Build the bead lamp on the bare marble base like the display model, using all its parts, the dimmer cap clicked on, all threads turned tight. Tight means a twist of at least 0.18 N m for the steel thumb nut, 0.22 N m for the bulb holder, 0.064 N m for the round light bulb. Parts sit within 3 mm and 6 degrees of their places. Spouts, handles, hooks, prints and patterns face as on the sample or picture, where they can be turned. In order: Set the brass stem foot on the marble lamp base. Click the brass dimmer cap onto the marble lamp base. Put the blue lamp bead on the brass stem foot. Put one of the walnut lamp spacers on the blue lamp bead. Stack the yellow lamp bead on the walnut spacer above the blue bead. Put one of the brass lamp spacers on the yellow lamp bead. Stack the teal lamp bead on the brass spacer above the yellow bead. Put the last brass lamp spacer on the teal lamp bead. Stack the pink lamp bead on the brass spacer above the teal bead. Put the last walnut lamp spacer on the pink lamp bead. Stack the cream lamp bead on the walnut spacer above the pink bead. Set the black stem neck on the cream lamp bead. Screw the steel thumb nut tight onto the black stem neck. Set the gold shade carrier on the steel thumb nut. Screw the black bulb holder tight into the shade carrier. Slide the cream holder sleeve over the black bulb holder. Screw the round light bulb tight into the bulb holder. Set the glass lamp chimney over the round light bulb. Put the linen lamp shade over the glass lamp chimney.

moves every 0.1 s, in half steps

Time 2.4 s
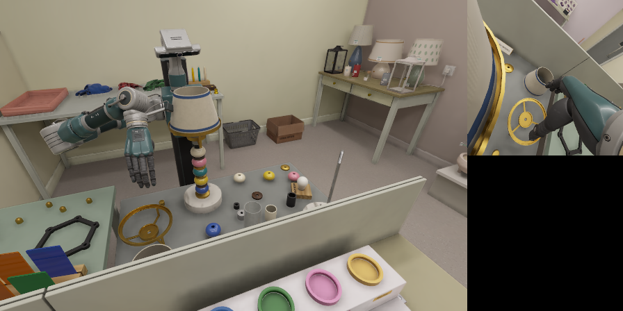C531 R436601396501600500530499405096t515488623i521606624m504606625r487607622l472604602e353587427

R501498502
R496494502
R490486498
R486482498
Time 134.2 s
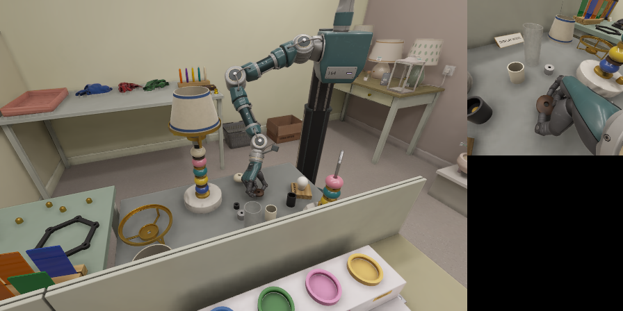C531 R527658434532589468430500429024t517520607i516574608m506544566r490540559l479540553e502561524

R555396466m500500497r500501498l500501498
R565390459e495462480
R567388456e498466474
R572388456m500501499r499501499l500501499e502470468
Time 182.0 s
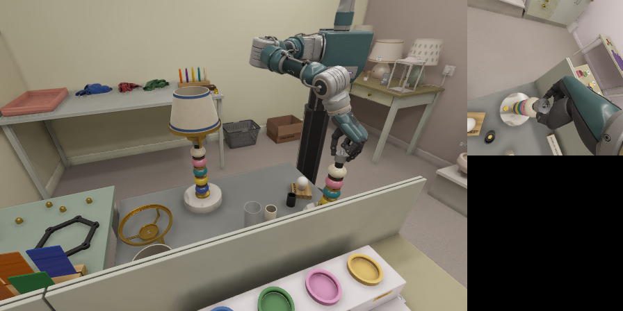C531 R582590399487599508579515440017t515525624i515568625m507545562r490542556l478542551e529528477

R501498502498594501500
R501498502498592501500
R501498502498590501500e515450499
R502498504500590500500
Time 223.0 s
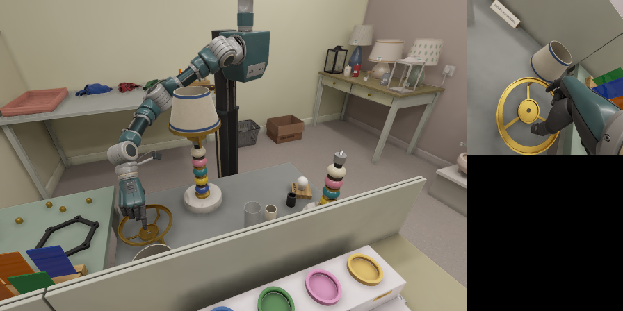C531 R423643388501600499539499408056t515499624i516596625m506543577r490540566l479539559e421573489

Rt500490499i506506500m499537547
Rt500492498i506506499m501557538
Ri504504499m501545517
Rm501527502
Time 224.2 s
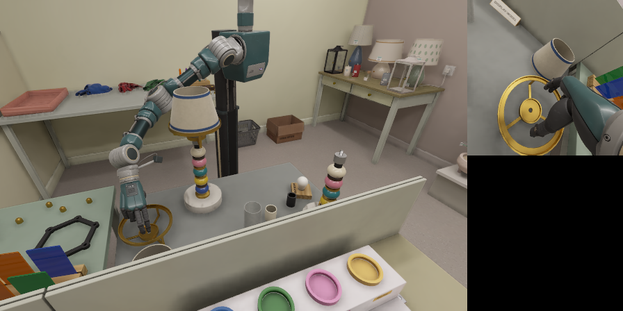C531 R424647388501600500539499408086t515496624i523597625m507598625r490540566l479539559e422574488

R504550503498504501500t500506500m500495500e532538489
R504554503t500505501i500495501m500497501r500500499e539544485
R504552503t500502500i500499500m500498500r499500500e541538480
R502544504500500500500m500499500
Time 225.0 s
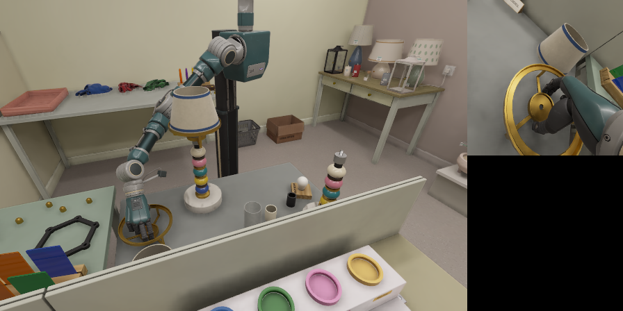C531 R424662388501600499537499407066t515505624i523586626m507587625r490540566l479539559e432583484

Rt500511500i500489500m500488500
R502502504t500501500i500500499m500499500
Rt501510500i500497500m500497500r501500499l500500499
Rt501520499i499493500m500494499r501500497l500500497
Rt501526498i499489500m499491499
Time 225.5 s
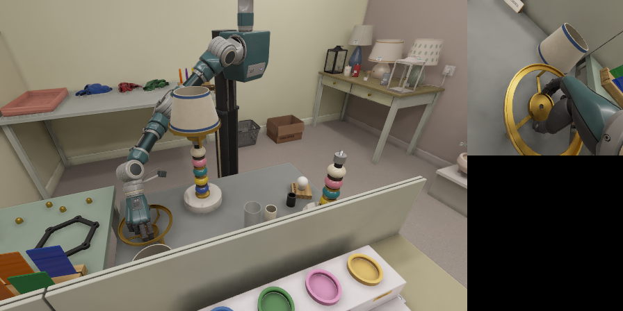C531 R424662388501600499537499407063t515506624i524584626m507584625r490540565l479539558e432583484

R502500504t501524498i499489499m499490498r500500497
R504484503t501525497i499487499m500488498r500500497l501501498
R507466501l501501498
R519450502r500500497l501501498
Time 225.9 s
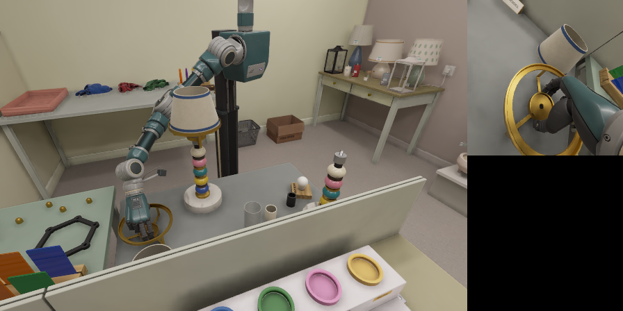C531 R424660388501600499537499407061t515508624i524584626m506584625r490540562l479540556e430582485

R530446507498502501500r500500497l500500498
R526452512
R514460515t502524497r500501497l500500498
R503476512
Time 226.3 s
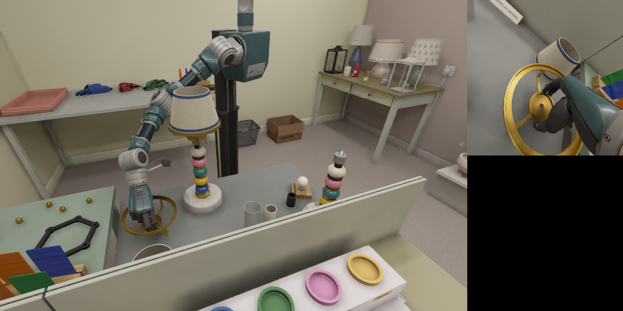C531 R428651389500600498537499407061t515508624i524584626m506584625r491540559l479540553e424579491

hold
Rr499501499l500501499
hold
B500501499
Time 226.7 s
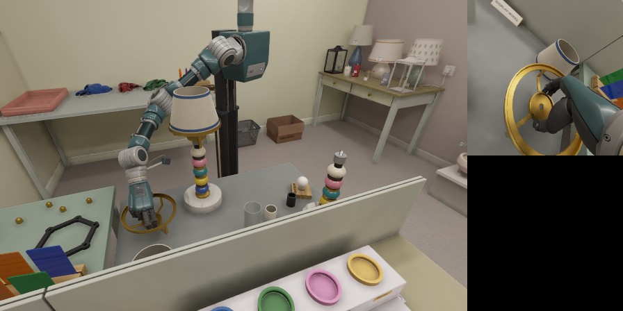C531 R429649390500600499537498407061t515508624i524584626m506584625r490542557l479541552e423578492

Rr500501499l500501499 B502504496
B505511488
B510519479
B514527469
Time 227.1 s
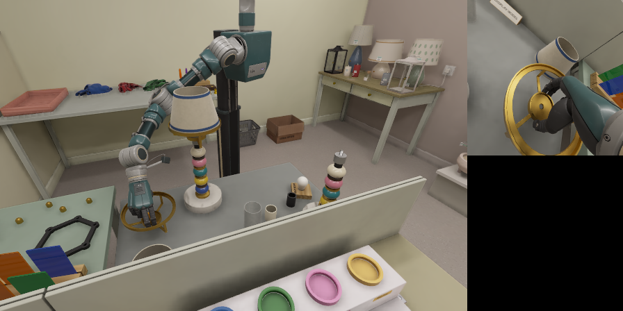C531 R427649394501600499534499406061t515508624i524584626m506584625r490543556l478542551e425578496

B518534462
B521541454
B524546447
B527551441
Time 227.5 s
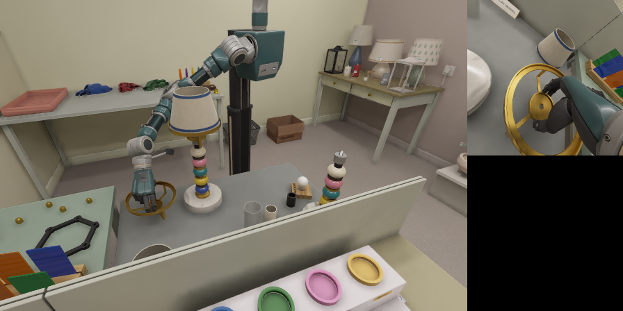C531 R424649411500600498521498402061t515508624i524584626m506584625r490543556l478542551e434578512

B530555436
B533559431
B535562428
B536564426
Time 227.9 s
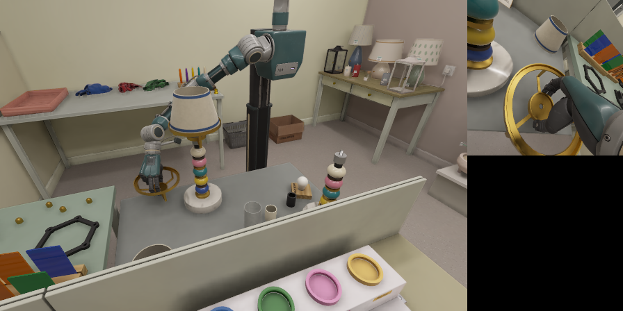C531 R422649438500600498502498400061t515508624i524584626m506584625r490543556l478542551e452578535

B536565425
B536564425
B536563426
B535561428
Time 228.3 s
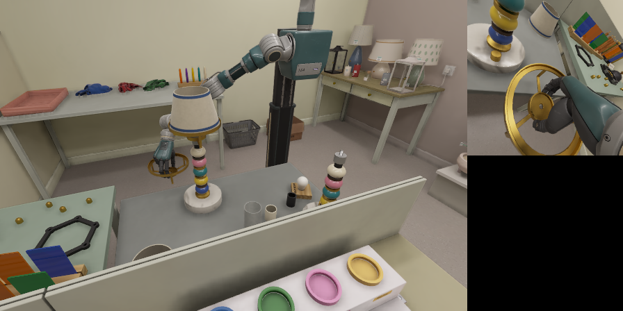C531 R427649466500600498481498402061t515508624i524584626m506584625r490543556l478542551e477578554

B533559431
B530555436
B528551441
B524545447
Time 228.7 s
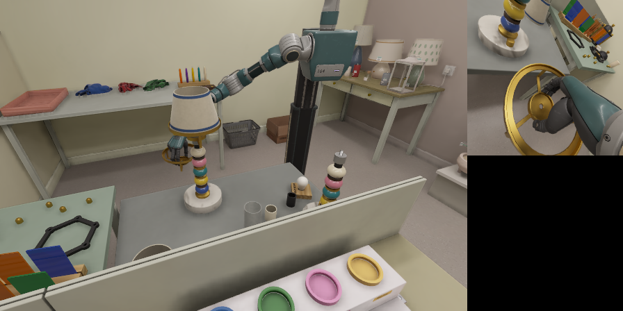C531 R436649490499600499462498407061t515508624i524584626m506584625r490543556l478542551e501578567

B521540454
B517533462
B513526470
B509518479
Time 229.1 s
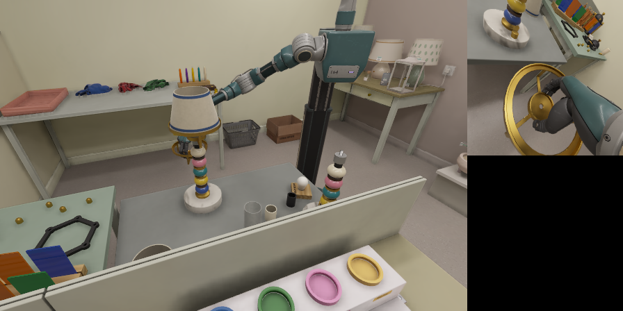C531 R443649504499600499452498412061t515508624i524584626m506584625r490543556l478542551e517578573

B505511488
hold
hold
hold
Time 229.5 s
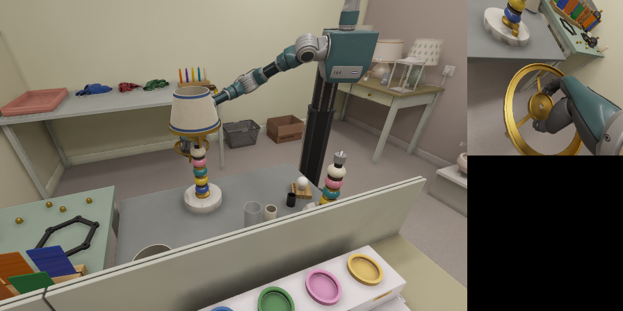C531 R444649506499600499450498413061t515508624i524584626m506584625r490543556l478542551e520578573

hold
hold
hold
hold
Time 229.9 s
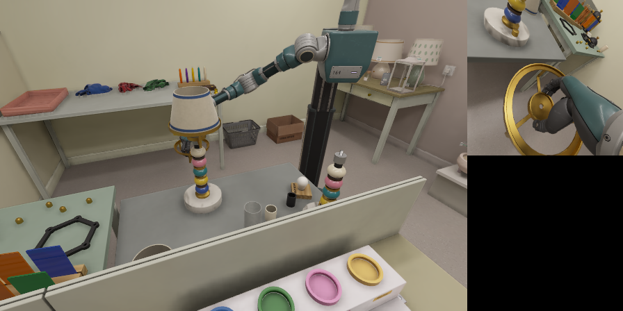C531 R444649506499600499450498413061t515508624i524584626m506584625r490543556l478542551e520578574

hold
R518486491
R538476482
R561460470
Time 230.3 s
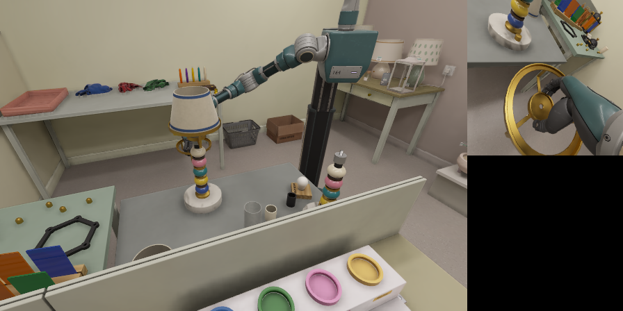C531 R449646504499600499450499413061t515508624i524584626m506584625r490543556l478542551e521577576

R580450459
R594438447e511488532
R602434441e512498521
R604430435499502498500e507502510
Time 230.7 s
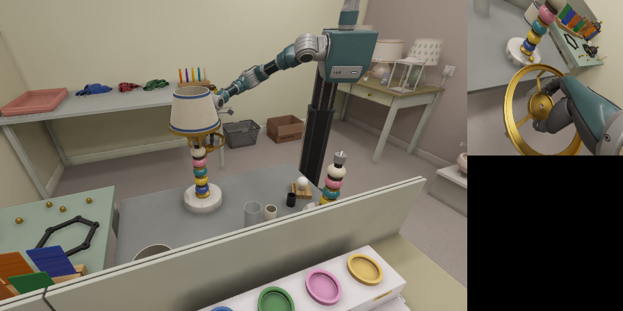C531 R468634493499600499450498413061t515508624i524584626m506584625r490543556l478542551e524575584

R605430433e501502497
R602432432e493504486
R601432428e484504472
R597432426500502500500e473500458
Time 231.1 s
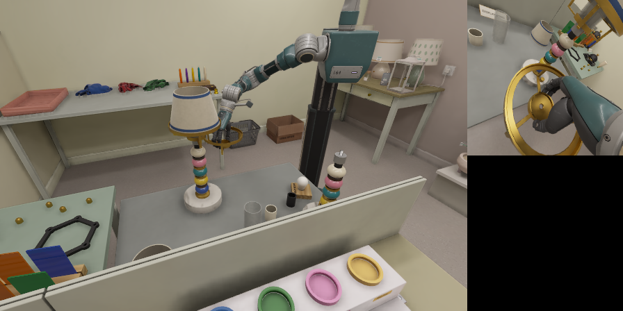C531 R489620479499600498449498414061t515508624i524584626m506584625r490543556l478542551e523576582

R593432426e467494447
R576444436e467490447
R559456449
R549462458e456452459
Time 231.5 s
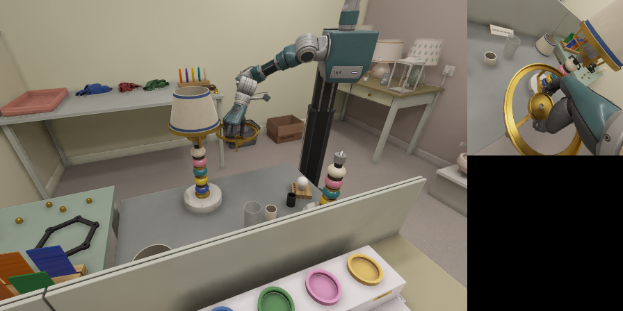C531 R504609466499600499449498414061t515508624i524584626m507584625r490543556l478542551e517574571

R551460455499502498500e428384453
R565454441e415332426
R580446427e430324389
R591440418e457344367
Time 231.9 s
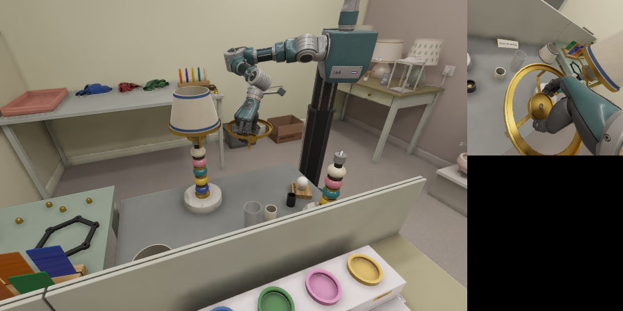C531 R517600453500600499448499415061t515508624i524584626m507584625r490543556l478542551e502545556

R596440415e483372357
R596442415500502500500e505408360
R601448415e520446363
R603450416e529468372
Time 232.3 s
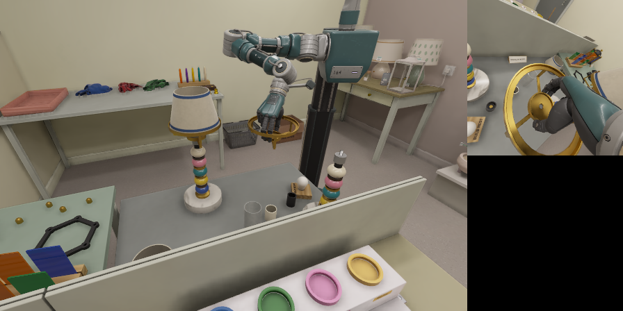C531 R537589435500600500447500415061t515508624i524584626m507584625r490543556l478542551e502524526

R603450418
R605452419499502498500
R605456419
R607462419e571464391
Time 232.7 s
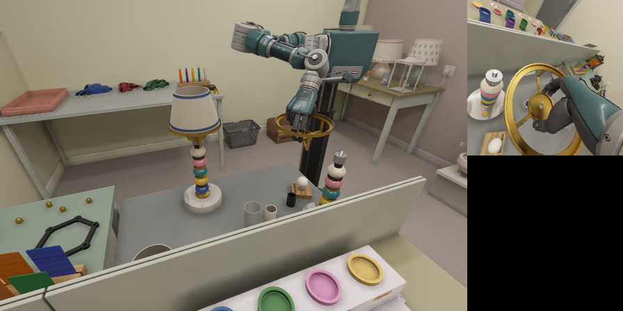C531 R559581418501600500446500416061t515508624i524584626m507584625r490543556l478542551e512517501

R606468421e581468398
R600478427e582482408
R586492440e575492425
R558510460
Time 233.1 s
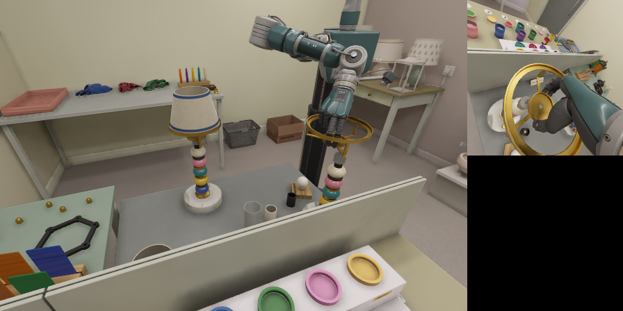C531 R578578403501600500446500416061t515508624i524584626m507584625r490543556l478542551e529512481

R533518477
R514516493
hold
hold
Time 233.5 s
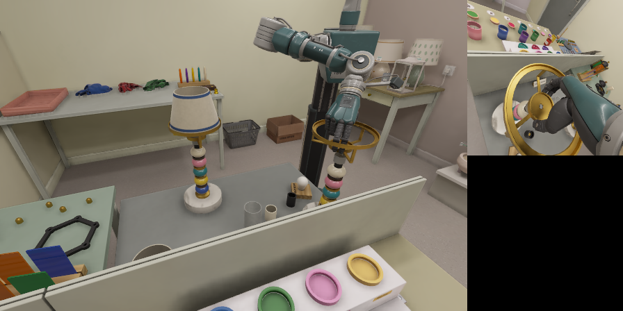C531 R580581401501600500446500416061t515508624i524584626m507584625r490543556l478542551e533514478

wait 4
R502498504
hold
hold
R501498502500502500500
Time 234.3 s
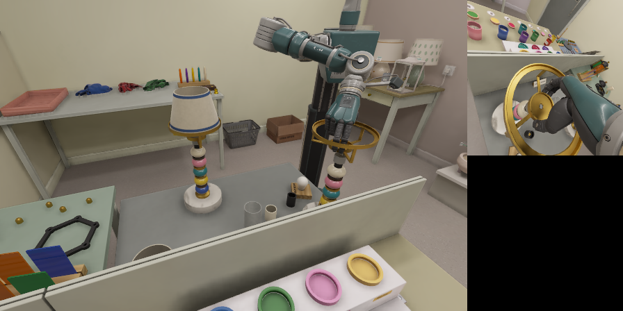C531 R580581401501600499446500416061t515508624i524584626m507584625r490543556l478542551e533514478

hold
R503498501
R505500497498498501500
R509502496
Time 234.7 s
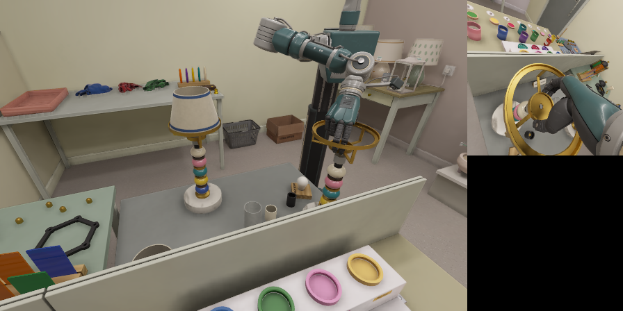C531 R580581401501600499446499416061t515508624i524584626m507584625r490543556l478542551e533514477

R510504493
R507504496t500524498i498487499
R504504500498500501500
R501506502
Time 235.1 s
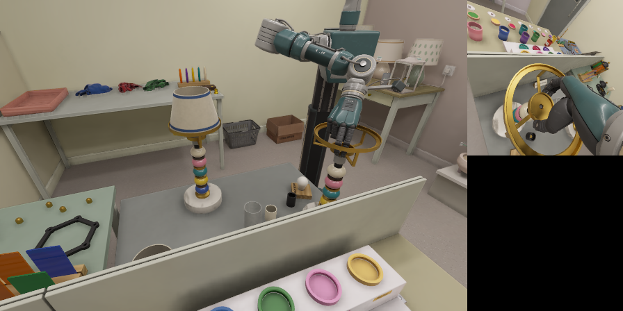C531 R581583400500600498446499416061t514507625i523584626m506584625r490543556l478542551e534515476

R501506502
R501504502
hold
hold
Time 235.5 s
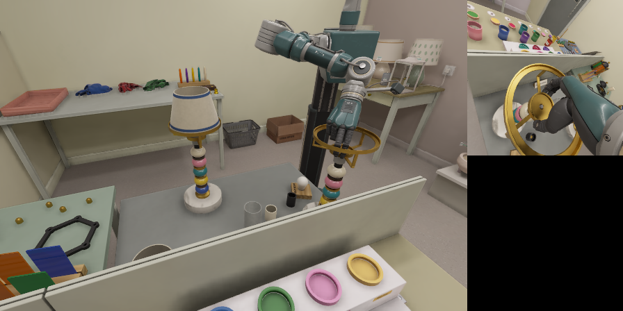C531 R581584400500600498446499416061t514507625i523584626m506584625r490543556l478542551e534516476

hold
R504506503
R504514503t501519498i499490499m500491498
R504514503t500506500i500497500m500497500
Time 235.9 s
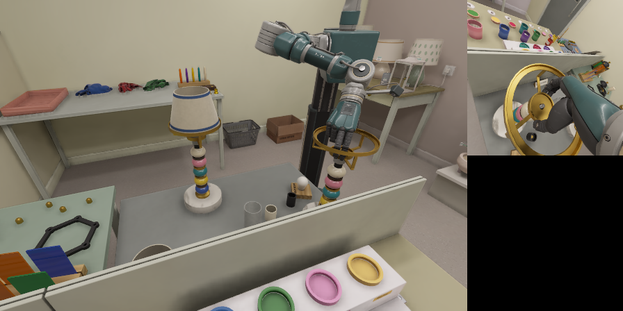C531 R581586400500600498446499416061t514507625i523584626m506584625r490543556l478542551e534516476

Rt500499500i500501500m500501500
Rt500499500i500502500
R501500502t500499500i500502500m500502500
R501500502t500498500i500502500m500502500
Rt500495500i500506500m500507500r500499502l500499501
Rt501495500i500506500r500497503
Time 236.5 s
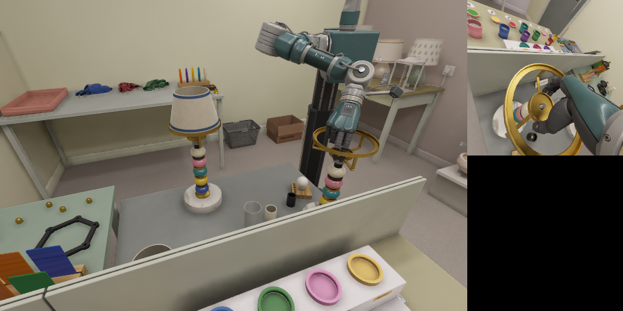C531 R581586400500600498446499416069t514503624i524588626m506588625r490542556l478542551e534517476

Rt501497500r500498506l501498505
R504496503r500499504l500499504
R504486503i500501500r500500503l501499506
R503472501r500500502
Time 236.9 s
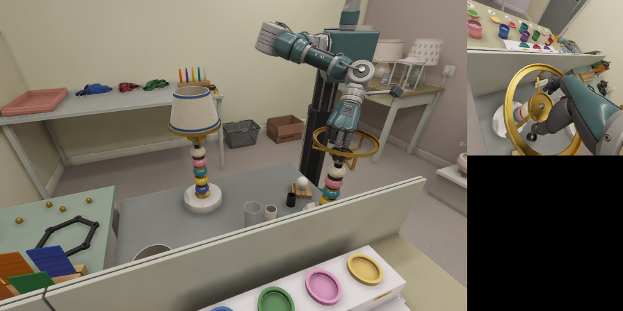C531 R581586400500600498446499416077t515500624i524592626m506593625r490540561l478540556e534517476

R501458502r500500502l501499503e499476507
R502448504r500500502l500500502
R504446503r500500502
R504452503r500500502l500500501
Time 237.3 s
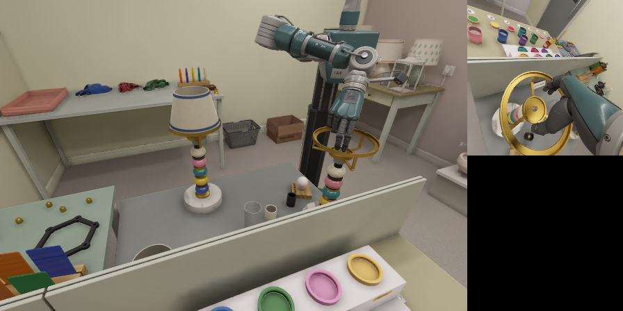C531 R581576400500600498446498416077t515500624i524593626m506593625r490540564l479539559e534512477

R501470502r500500502
R501488502
hold
hold
hold
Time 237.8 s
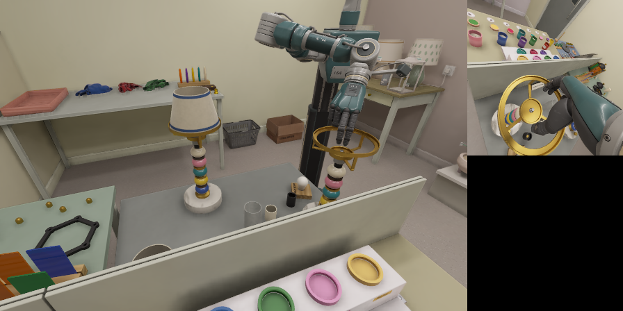C531 R581572400500600498446499416077t515500624i524593626m506593625r490540566l479539560e534510478

Rt500499500i499502500m499495499
Rt500495500i496507500m498477492
Rt500491499i494510499m499456471
Rt500489499i493510498m500458455
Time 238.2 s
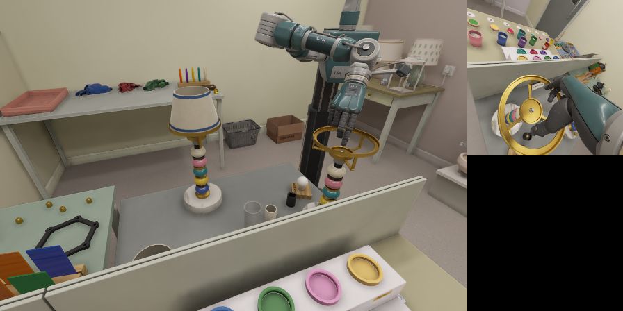C531 R581572400500600498446499416073t515496624i520600626m504568616r490540566l479539560e534510478

Rm502475462
hold
Rm501498493
Rm500500495
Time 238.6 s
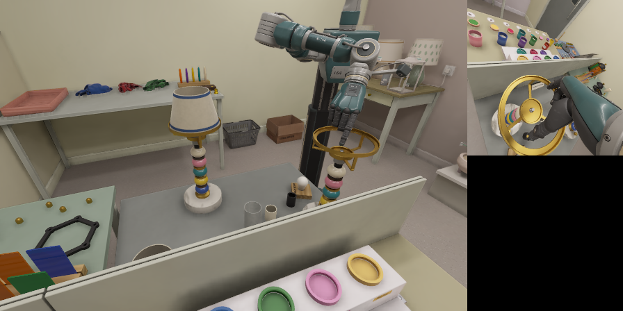C531 R581572400500600498446499416071t515488623i515605624m506543578r490540566l479539560e534510478

hold
hold
hold
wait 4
R494484505502494499500
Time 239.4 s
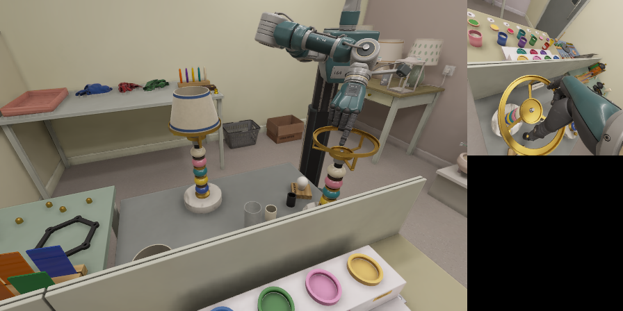C531 R581572400500600498447499415071t515488623i515605624m506544574r490540566l479539560e534510478

R479468512502486499500t500507502i499492502
R451462526505474497500t500513502i499487502
R425472546509462496500t500515501i500484501e422504578
R408486567509460496500t500511500i500488500
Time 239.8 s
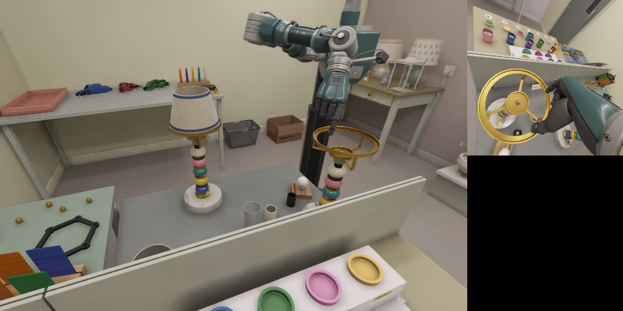C531 R572566405502600502462503408053t515499625i515593626m506544574r490540566l479539560e523510488

R410506584510464497500t500508499i500490499
R426534590512468497500t500510500i500496500
R446560585511470499500t500505500i500495500
R467592570509466500500t500505500i500496500e463544565
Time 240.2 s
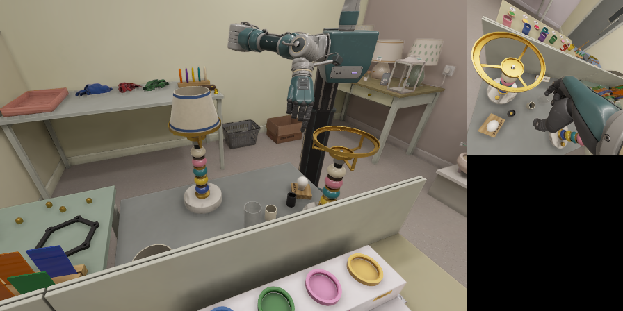C531 R555572422503600509485510402038t515510625i515584625m506544574r490540566l479539560e508518509

R484614548509458500500t500503500i500496500e477542540
R497630526509450500500t500503500e490540512
R505634511507446501500i500496500e502538486
R511634499505444502500t501509499i501489499m500500498r500501498l500500498e509534469
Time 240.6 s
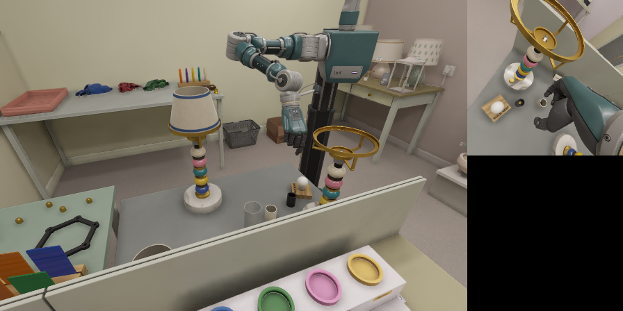C531 R553602429497599516523516404032t515513625i515578625m506544574r490540566l479539560e506526512

R515632495503444501500t500501500i500498500m501500500r499500500l501500500e517540454
R517632489503444501500i500503500m500500501r500500501e525542443
R516630488504446503500m500500501l500500501e534550437
R516618488502454504500e537556439
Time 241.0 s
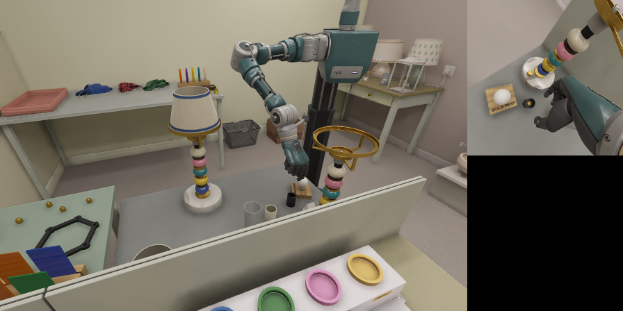C531 R556626426490598516554519418031t515515624i515578625m506543574r490540566l479539559e511534500

R515600490501462502500
R511576495498474501500i500501500
R506552499498486501500
R503524501
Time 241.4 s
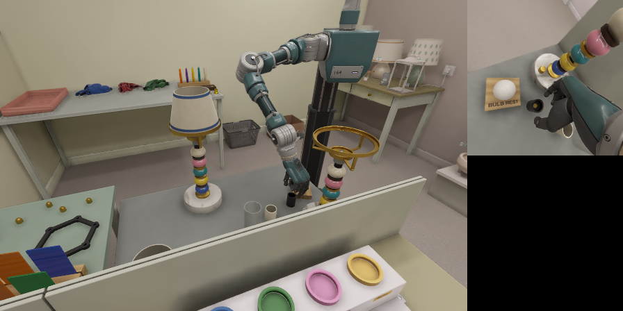C531 R557643425486598514569520430032t515514625i515580625m506544574r490540566l479539560e516544493

hold
hold
hold
hold
R503510501
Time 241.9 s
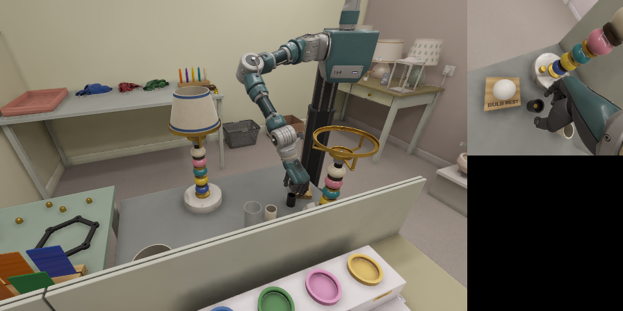C531 R557644424486598514569520431032t515514625i515580625m506544574r490540566l479539560e517545493

R503522501
R504532503
R501536502t500503500i500497500
R502532504t500509500i500492500
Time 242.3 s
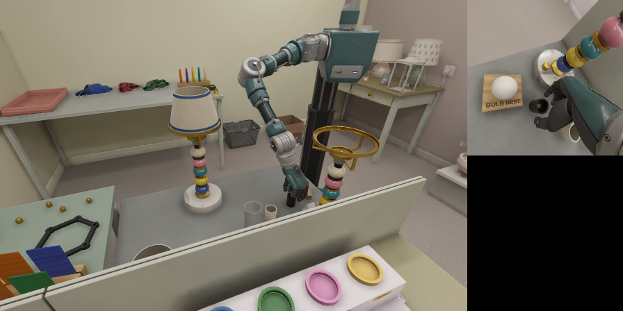C531 R557650424486598514569520430032t515514625i515579625m506544574r490540566l479539560e518549492

R504524503t500512500i500488500
R503510501t500512500i500488500
Rt500511500i500489500
Rt501504499i501496499r500500499
